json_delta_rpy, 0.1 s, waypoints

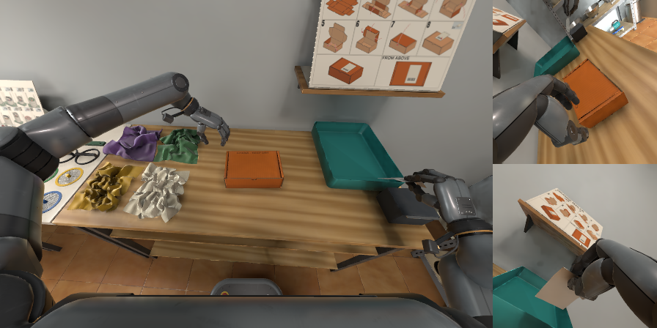R 398 -484 997, 82 -3 -57, 57 -4 82, 0, tips 16 40 122, 24 51 124, 6 53 124, -13 47 119. L 599 123 970, 0 -1 -100, 1 100 -1, 46, tips 17 -15 123, 26 -78 125, 6 -78 125, -15 -79 121. Base. Head 0 50. Camera 127 0 1398, 64 0 -77, 0 -100 0

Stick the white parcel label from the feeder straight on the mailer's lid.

{"right": {"position": {"x": 52.7, "y": 42.5, "z": 4.8}, "rotation": {"roll": 0.0, "pitch": 0.0, "yaw": -0.4}, "grip": 0.01, "thumb": {"thumb_x": 3.3, "thumb_y": 18.6, "thumb_z": -7.9}, "index": {"index_x": -0.9, "index_y": -14.4, "index_z": -6.8}, "middle": {"middle_x": 0.0, "middle_y": -6.0, "middle_z": -3.1}, "ring": {"ring_x": -0.2, "ring_y": -0.1, "ring_z": 0.0}}, "left": {"position": {"x": 0.3, "y": 0.3, "z": 0.1}, "rotation": {"roll": -0.6, "pitch": 0.2, "yaw": 0.0}, "grip": 0.49, "thumb": {"thumb_x": 0.1, "thumb_y": 0.2, "thumb_z": 0.0}, "index": {"index_x": 0.1, "index_y": -0.1, "index_z": 0.0}, "middle": {"middle_x": 0.0, "middle_y": -0.1, "middle_z": 0.0}, "ring": {"ring_x": -0.1, "ring_y": -0.1, "ring_z": 0.0}}, "base": {"forward": -0.1, "left": -0.1, "turn_left": 0.0}, "head": {"pan": 0.6, "tilt": -0.1}}
